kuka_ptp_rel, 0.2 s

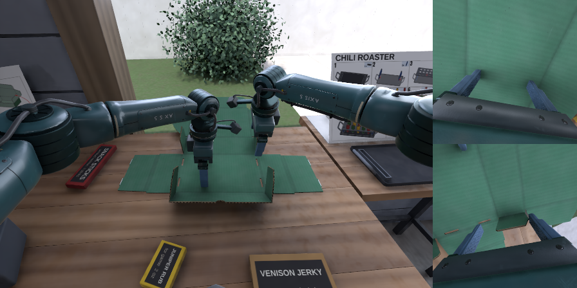R joints 92 19 -97 61 -96 75 -46, 638 -126 65, 25 0 -97, 97 -1 25, 99. L joints 88 8 -99 61 -87 81 -38, 555 31 15, 0 0 -100, -100 1 0, 100. Torso joints 367. Base. Camera 114 0 448, 79 0 -61, 0 -100 0

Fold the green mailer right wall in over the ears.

R: PTP_REL {A1 1.67, A2 2.66, A3 -0.40, A4 6.02, A5 0.02, A6 0.78, A7 3.35}
R: GRIP(75.6)
L: PTP_REL {A1 -0.11, A2 -0.15, A3 -0.02, A4 -0.32, A5 0.00, A6 -0.02, A7 -0.16}
L: GRIP(100.1)
